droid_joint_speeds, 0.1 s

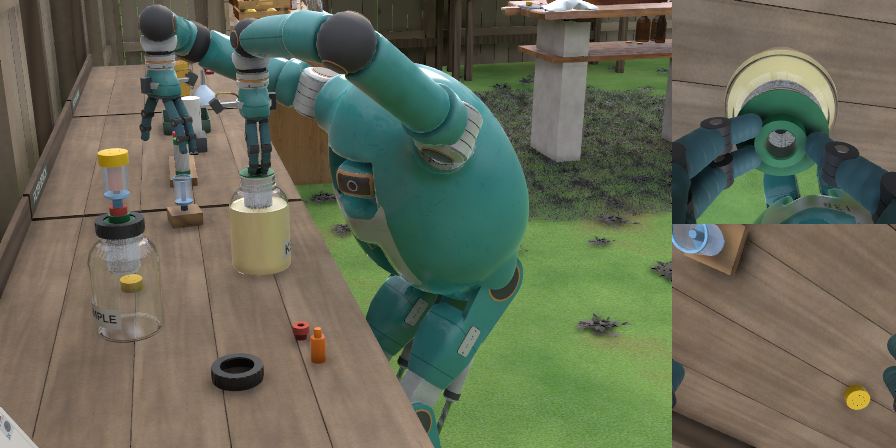R joints 128 79 -71 108 113 -102 -44, 460 -221 227, 1 0 -100, -26 97 0, 126, tips 0 -75 145, 12 74 146, -12 74 146. L joints 150 50 -87 113 -56 82 -15, 365 3 214, 0 -1 -100, -26 -97 1, 27, tips 0 22 146, 12 -22 147, -12 -22 147. Torso joints 372. Base. Camera 1061 1484 657, -48 -81 -33, -86 51 -2

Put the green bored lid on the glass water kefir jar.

[0.00, 0.00, 0.00, 0.00, 0.00, 0.00, 0.00, 0.00, 0.000, 0.000, 0.000, 0.000, 0.000, 0.000, 0.000, 0.000, 0.000, 0.00, 0.00, 0.00, 0.00, 0.00, 0.00, 0.00, 0.77, 0.000, 0.014, 0.000, 0.000, -0.011, 0.000, 0.000, -0.011, 0.001, 0.000, 0.000, 0.000, 0.00]
